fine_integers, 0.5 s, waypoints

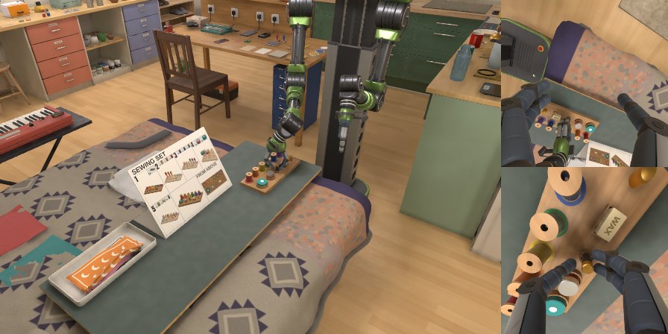R 561 -53 55, -1 4 -100, -57 82 3, 23, tips 0 -21 145, 12 19 146, -12 20 146. L 517 231 257, 1 0 -100, 94 34 1, 100, tips 0 59 146, 12 -58 146, -12 -58 146. Base. Camera 1828 671 1042, -68 -47 -56, -56 83 -1
56116,-5267,5452,-9385,29925,584,2304,0,-2056,14529,1152,1912,14650,-1151,2004,14627,51743,23068,25729,18011,25634,47,9977,0,5884,14573,1151,-5800,14640,-1151,-5806,14638,0,0,0

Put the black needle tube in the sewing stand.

56121,-5281,6091,-9384,29922,584,3130,0,-2418,14527,1151,2323,14651,-1152,2360,14629,51735,23072,25732,18012,25636,52,9989,0,5911,14568,1151,-5827,14709,-1152,-5831,14707,-1,-2,-1
